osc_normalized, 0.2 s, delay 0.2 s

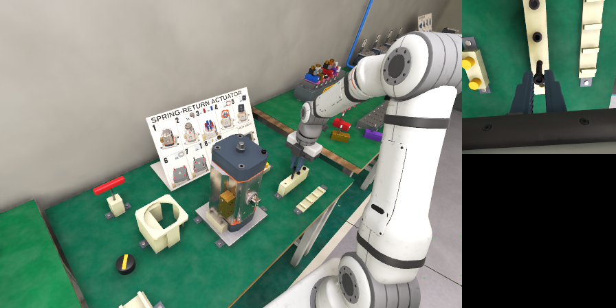R 458 -204 852, 1 0 -100, -98 -18 -1, 12. Base. Camera 59 390 1451, 61 -46 -65, -54 -84 8

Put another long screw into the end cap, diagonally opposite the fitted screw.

[0.007, 0.092, 0.273, -0.001, -0.003, 0.216, 0.86, 0.000, 0.000, 0.000]
